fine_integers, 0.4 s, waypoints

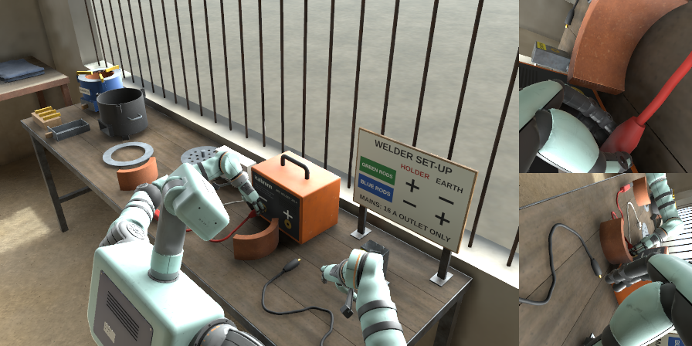R 445 -229 202, 42 0 -91, 0 100 0, 81, tips 13 -10 103, 18 89 104, 3 90 105. L 635 300 63, 30 0 -95, 2 100 0, 18, tips 13 -21 104, 18 -51 106, 3 -51 105. Base. Camera -211 -712 1010, 56 65 -52, 75 -67 -3
44452,-22880,20192,-63,27077,-20,8060,1262,-1035,10330,1782,8900,10427,340,8963,10528,63477,29999,6307,241,28370,-22,1812,1275,-2058,10427,1764,-5138,10556,314,-5120,10527,0,0,0

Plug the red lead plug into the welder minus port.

44485,-22873,20169,-59,27079,-8,8060,1258,-1031,10331,1785,8896,10429,337,8961,10529,63552,30042,6484,236,28375,-15,60,1675,-5458,8927,1653,-2898,9435,415,-3693,9840,13,4,-2
